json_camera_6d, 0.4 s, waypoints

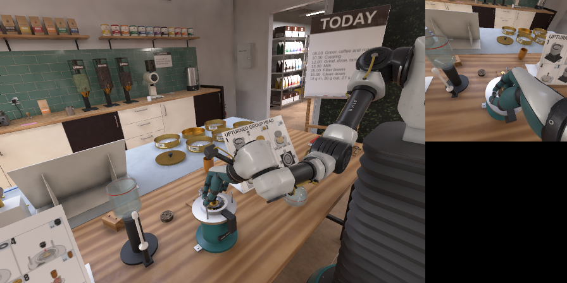R -19 168 584, -41 88 23, -24 -35 91, 3, tips 15 34 125, 16 60 125, 7 44 70, -10 41 61, -21 39 55. Base. Camera 1380, -7 -92 -37
{"arm": {"position": [-0.019, 0.168, 0.584], "rotation": [-0.879, -0.322, -0.352, -0.237, -0.347, 0.908], "gripper": 0.003, "thumb": [0.015, 0.034, 0.125], "index": [0.016, 0.060, 0.125], "middle": [0.007, 0.044, 0.070], "ring": [-0.010, 0.041, 0.061], "little": [-0.021, 0.039, 0.055]}, "base": [0.000, 0.000, 0.000]}

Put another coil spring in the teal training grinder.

{"arm": {"position": [-0.019, 0.178, 0.589], "rotation": [-0.875, -0.323, -0.361, -0.247, -0.343, 0.906], "gripper": 0.000, "thumb": [0.015, 0.038, 0.124], "index": [0.016, 0.056, 0.125], "middle": [0.007, 0.044, 0.071], "ring": [-0.010, 0.041, 0.062], "little": [-0.021, 0.039, 0.056]}, "base": [0.000, 0.000, 0.000]}
